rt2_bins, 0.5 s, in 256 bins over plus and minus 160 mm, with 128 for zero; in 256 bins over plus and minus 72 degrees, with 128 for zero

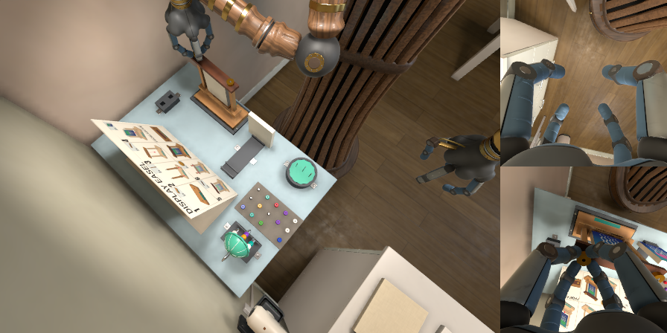R 214 -562 1066, 0 -1 -100, 76 65 -1, 20, tips 0 -19 179, 19 -1 178, 0 21 178, -21 1 179. L 347 308 1014, 0 0 -100, -71 -71 0, 90, tips 0 55 179, 55 0 179, 0 -55 179, -54 0 179. Base. Camera 745 -161 1740, -28 -11 -95, -34 94 -1

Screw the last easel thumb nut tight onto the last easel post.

0 131 129 123 129 128 79 248 128 127 129 129 128 129 127 129 129 128 128 129 128 128 128 128 128 128 138 128 128 128 128 128 128 128 128 128 128 128 128 128 128 128
